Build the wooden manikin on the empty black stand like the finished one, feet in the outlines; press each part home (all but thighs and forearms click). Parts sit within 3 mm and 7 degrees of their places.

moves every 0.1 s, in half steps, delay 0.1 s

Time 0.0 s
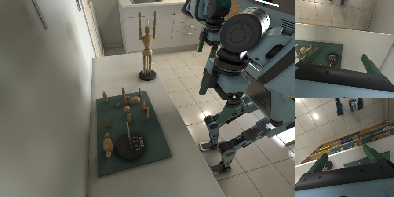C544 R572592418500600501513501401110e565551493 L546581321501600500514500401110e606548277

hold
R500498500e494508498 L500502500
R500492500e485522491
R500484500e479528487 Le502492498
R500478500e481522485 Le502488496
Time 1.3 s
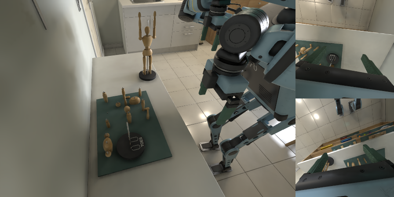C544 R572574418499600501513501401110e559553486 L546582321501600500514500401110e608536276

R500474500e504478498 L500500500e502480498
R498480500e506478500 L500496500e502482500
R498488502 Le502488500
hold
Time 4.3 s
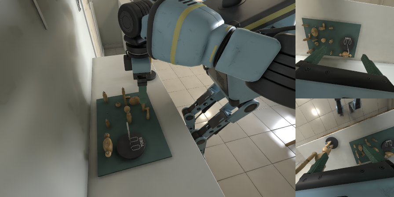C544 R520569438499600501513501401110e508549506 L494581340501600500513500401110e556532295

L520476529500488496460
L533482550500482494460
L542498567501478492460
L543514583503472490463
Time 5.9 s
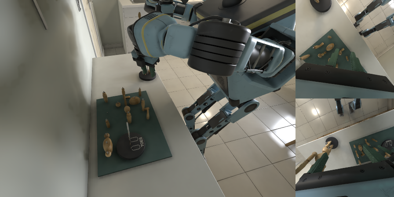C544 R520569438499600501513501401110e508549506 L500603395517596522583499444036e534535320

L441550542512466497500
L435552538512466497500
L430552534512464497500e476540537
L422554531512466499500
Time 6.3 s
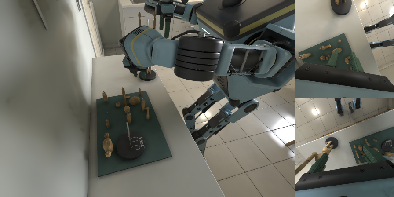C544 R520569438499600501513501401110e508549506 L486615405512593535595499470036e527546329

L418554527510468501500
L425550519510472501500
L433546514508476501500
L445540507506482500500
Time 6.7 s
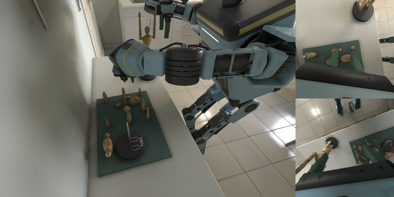C544 R520569438499600501513501401110e508549506 L470626410504590544600499493036e523557337

L462534504504486502500
L480522501502492502500
hold
hold
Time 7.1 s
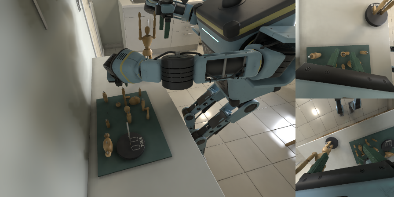C544 R520569438499600501513501401110e508549506 L463633411500589546600499501036e522562340

L500498500
L500502500
L500520500
L500542500
L500552500502500500500
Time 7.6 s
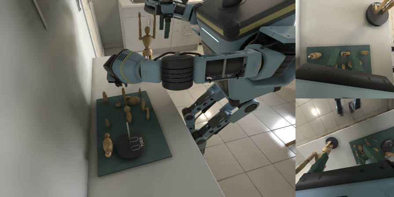C544 R520569438499600501513501401110e508549506 L463634411500589546600500501036e522563341

L500550500
L500542500
L500534500
L500518500
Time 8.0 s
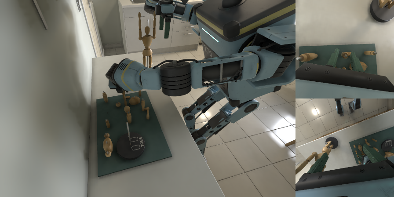C544 R520569438499600501513501401110e508549506 L463644411500588547600499501036e522570342

L500506500
hold
L500500500500500500464
hold
hold
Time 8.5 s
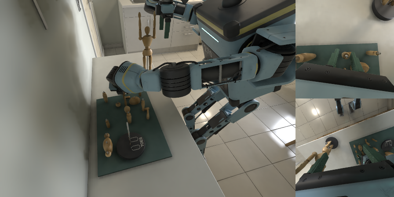C544 R520569438499600501513501401110e508549506 L463647411500588547600500501028e522571343

hold
hold
hold
L500478500
L500454500
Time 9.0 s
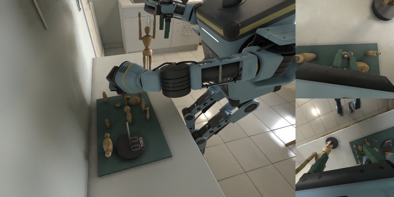C544 R520569438499600501513501401110e508549506 L463647411500588547600499501017e522570342

L500432500e499450490
L500420500
L500408500
L502408496
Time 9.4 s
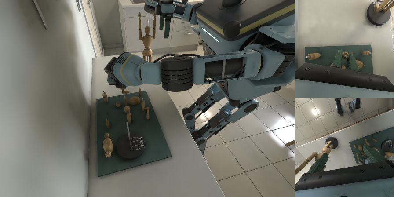C544 R520569438499600501513501401110e508549506 L463631411500588547600500501017e522559340

L507420476
L515436453
L520448429
L523452413
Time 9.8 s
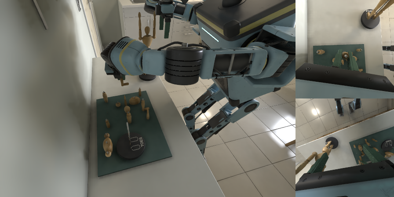C544 R520569438499600501513501401110e508549506 L465615404499588547600500501017e526550329

L524458407e537468426
L524460405
L522462405
L522464405
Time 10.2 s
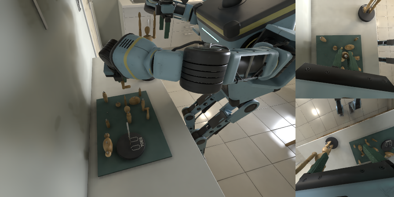C544 R520569438499600501513501401110e508549506 L470607387500588547600500501017e532546317

L520466403
L520468401
L520472399e545492449
L520474399e547492455
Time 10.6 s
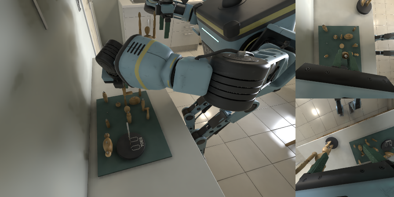C544 R520569438499600501513501401110e508549506 L474599366500588547600500501017e542544304

L518480399e545498459
L516490399e538506464
L514496399e538506468
L514508403
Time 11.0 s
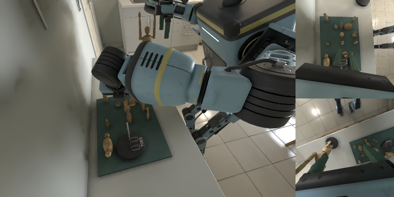C544 R520569438499600501513501401110e508549506 L478595344500588547600500501017e552544294

L513530421
L508550444
L502578472
L499594490
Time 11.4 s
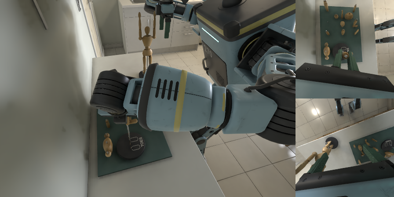C544 R520569438499600501513501401110e508549506 L481603326500588547600499501017e557550289

L500602498
L500600500e490534503
L500592502
L498578502
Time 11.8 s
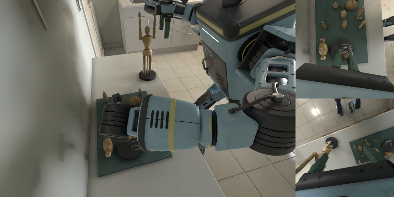C544 R520569438499600501513501401110e508549506 L481624325501588547600499501017e555558290

L500564500
L500550500
L500528500
L500510500
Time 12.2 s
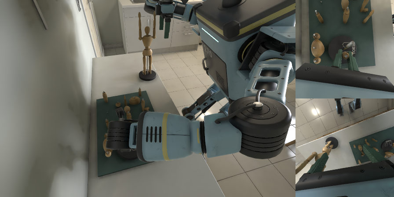C544 R520569438499600501513501401110e508549506 L481637326500588547600499501017e553563291

hold
hold
L502502500
L502506498
L502510498
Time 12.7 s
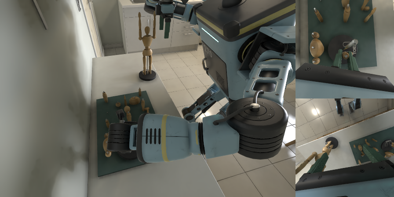C544 R520569438499600501513501401110e508549506 L482638326500588547600499501017e554563291

L500512500
L500514502
L500516500
hold
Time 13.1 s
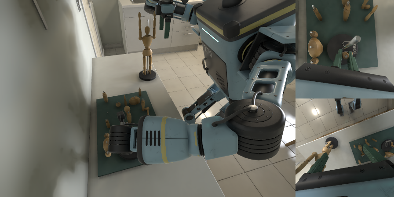C544 R520569438499600501513501401110e508549506 L482641326500588547600499501017e553565291

hold
L500500500
hold
L500502500
L500508500
